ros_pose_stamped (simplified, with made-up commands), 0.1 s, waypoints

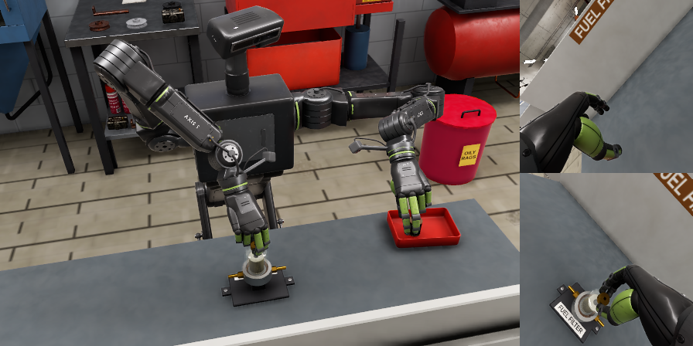R 414 -40 151, 0 0 -100, 97 24 0, 17, tips 16 30 124, 24 62 125, 6 62 125, -10 43 56, -22 41 51. L 463 308 189, 32 7 -94, -93 23 -30, 68, tips 15 -5 125, 23 -88 126, 6 -89 126, -10 -40 66, -21 -39 60. Base. Camera 1215 -176 967, -79 15 -60, 21 98 -4
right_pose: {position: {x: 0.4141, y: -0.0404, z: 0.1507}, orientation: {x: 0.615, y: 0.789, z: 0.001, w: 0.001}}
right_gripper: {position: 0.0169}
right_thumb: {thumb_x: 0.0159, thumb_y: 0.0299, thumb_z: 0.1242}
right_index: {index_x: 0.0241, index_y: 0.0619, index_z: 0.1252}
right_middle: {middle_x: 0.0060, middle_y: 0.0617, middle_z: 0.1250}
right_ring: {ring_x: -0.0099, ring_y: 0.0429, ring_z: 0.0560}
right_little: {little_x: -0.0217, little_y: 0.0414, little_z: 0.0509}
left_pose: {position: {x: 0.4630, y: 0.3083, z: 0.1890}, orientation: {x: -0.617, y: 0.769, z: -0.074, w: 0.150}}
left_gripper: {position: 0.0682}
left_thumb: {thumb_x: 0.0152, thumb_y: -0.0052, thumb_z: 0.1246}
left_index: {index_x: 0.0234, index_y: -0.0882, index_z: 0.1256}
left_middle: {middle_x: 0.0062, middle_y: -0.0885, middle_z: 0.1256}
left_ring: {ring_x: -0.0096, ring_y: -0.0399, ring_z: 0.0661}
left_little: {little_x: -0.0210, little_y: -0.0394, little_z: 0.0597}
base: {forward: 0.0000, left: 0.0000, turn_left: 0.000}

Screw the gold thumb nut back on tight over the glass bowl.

right_pose: {position: {x: 0.4153, y: -0.0405, z: 0.1500}, orientation: {x: 0.840, y: 0.543, z: 0.000, w: 0.003}}
right_gripper: {position: 0.0027}
right_thumb: {thumb_x: 0.0161, thumb_y: 0.0465, thumb_z: 0.1190}
right_index: {index_x: 0.0219, index_y: 0.0535, index_z: 0.1229}
right_middle: {middle_x: 0.0054, middle_y: 0.0535, middle_z: 0.1220}
right_ring: {ring_x: -0.0100, ring_y: 0.0432, ring_z: 0.0558}
right_little: {little_x: -0.0213, little_y: 0.0414, little_z: 0.0509}
left_pose: {position: {x: 0.4639, y: 0.3085, z: 0.1887}, orientation: {x: -0.617, y: 0.769, z: -0.074, w: 0.150}}
left_gripper: {position: 0.0680}
left_thumb: {thumb_x: 0.0152, thumb_y: -0.0055, thumb_z: 0.1246}
left_index: {index_x: 0.0233, index_y: -0.0882, index_z: 0.1256}
left_middle: {middle_x: 0.0061, middle_y: -0.0894, middle_z: 0.1255}
left_ring: {ring_x: -0.0096, ring_y: -0.0398, ring_z: 0.0661}
left_little: {little_x: -0.0217, little_y: -0.0395, little_z: 0.0592}
base: {forward: 0.0002, left: 0.0004, turn_left: 0.000}
